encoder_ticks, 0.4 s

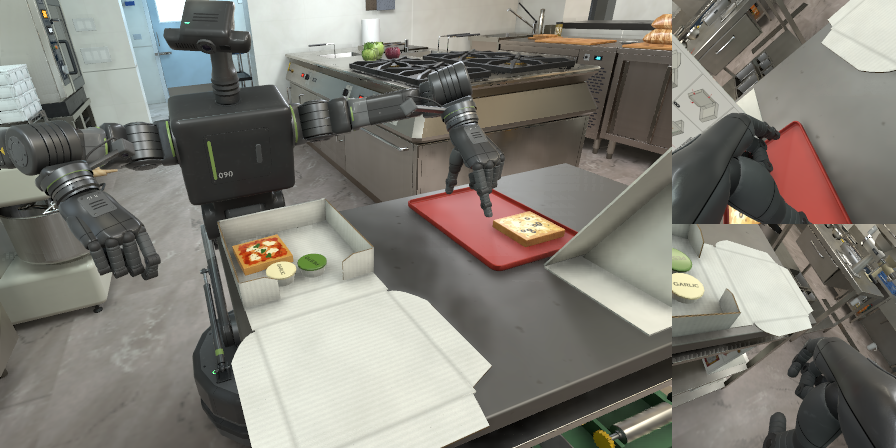R joints 131 57 -106 101 100 -55 6, 572 -221 940, 7 1 -100, 80 60 6, 27, tips 16 18 106, 16 76 107, 6 44 74, -10 40 66, -22 39 60. L joints 124 70 -93 102 80 -74 35, 556 370 940, -1 -1 -100, -100 -3 1, 72, tips 15 12 123, 15 -106 124, 6 -43 74, -9 -40 66, -22 -39 59. Torso joints 145. Base. Camera 1168 -99 1279, -85 28 -46, 34 94 -6
3538,2696,844,3196,3186,1421,2121,27,16,18,106,16,76,107,6,44,74,-10,40,66,-22,39,60,3457,2846,990,3208,2960,1204,2445,72,15,12,123,15,-106,124,6,-43,74,-9,-40,66,-22,-39,59,145,0,0,2048

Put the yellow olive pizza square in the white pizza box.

3539,2696,844,3196,3186,1420,2121,28,17,17,106,16,76,107,6,44,75,-10,40,66,-21,39,60,3442,2861,971,2992,3025,1266,2210,72,15,12,123,15,-106,124,6,-44,74,-9,-40,65,-21,-40,59,145,0,0,2048
